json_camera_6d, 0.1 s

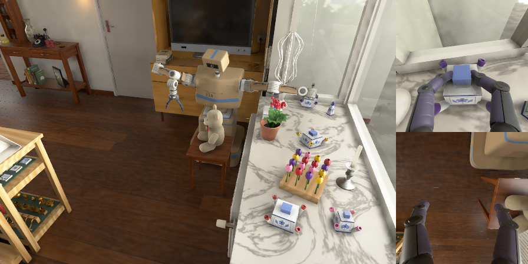R -203 -203 2301, 2 82 57, 96 14 -25, 126, tips 0 -74 146, 0 74 147. L 917 -296 2174, 35 -4 94, 92 21 -34, 28, tips 0 22 146, 0 -22 146. Base. Camera 1110, -2 -83 -56
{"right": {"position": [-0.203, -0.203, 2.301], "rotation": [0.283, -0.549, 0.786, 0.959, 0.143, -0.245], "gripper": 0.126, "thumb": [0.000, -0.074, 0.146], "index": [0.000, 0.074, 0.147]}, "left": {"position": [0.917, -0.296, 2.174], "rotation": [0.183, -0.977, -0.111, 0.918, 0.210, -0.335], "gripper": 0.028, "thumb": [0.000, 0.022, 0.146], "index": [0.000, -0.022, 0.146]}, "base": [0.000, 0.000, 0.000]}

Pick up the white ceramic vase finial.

{"right": {"position": [-0.203, -0.203, 2.301], "rotation": [0.283, -0.549, 0.786, 0.959, 0.143, -0.246], "gripper": 0.126, "thumb": [0.000, -0.074, 0.146], "index": [0.000, 0.074, 0.147]}, "left": {"position": [0.915, -0.292, 2.145], "rotation": [0.223, -0.966, -0.130, 0.880, 0.256, -0.399], "gripper": 0.013, "thumb": [0.000, 0.000, 0.136], "index": [0.000, 0.010, 0.132]}, "base": [0.000, 0.000, 0.000]}
